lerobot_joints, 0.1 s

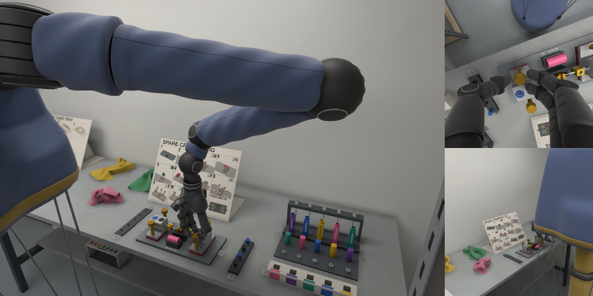R joints 74 65 -115 132 -63 -31 85, 406 -348 901, -1 0 -100, 40 92 0, 27, tips 0 -26 176, 15 24 178, -15 24 178. Torso joints 916. Base. Camera -276 -783 1543, 83 40 -38, 42 -91 -3
{"j1.pos": 74.2, "j2.pos": 65.1, "j3.pos": -115.1, "j4.pos": 132.4, "j5.pos": -63.4, "j6.pos": -30.6, "j7.pos": 84.9, "grip.pos": 18, "thumb_x.pos": 0.0, "thumb_y.pos": -25.8, "thumb_z.pos": 176.4, "index_x.pos": 15.2, "index_y.pos": 23.8, "index_z.pos": 177.6, "middle_x.pos": -15.2, "middle_y.pos": 24.2, "middle_z.pos": 178.2, "t1.pos": 915.8, "forward.pos": 0.0, "left.pos": 0.0, "turn_left.pos": 0.0}

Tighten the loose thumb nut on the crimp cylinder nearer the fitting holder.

{"j1.pos": 74.5, "j2.pos": 64.9, "j3.pos": -115.6, "j4.pos": 132.3, "j5.pos": -63.2, "j6.pos": -30.7, "j7.pos": 60.9, "grip.pos": 18, "thumb_x.pos": 0.0, "thumb_y.pos": -25.5, "thumb_z.pos": 176.3, "index_x.pos": 15.2, "index_y.pos": 24.1, "index_z.pos": 177.5, "middle_x.pos": -15.2, "middle_y.pos": 24.3, "middle_z.pos": 178.1, "t1.pos": 916.6, "forward.pos": 0.0, "left.pos": 0.0, "turn_left.pos": 0.0}
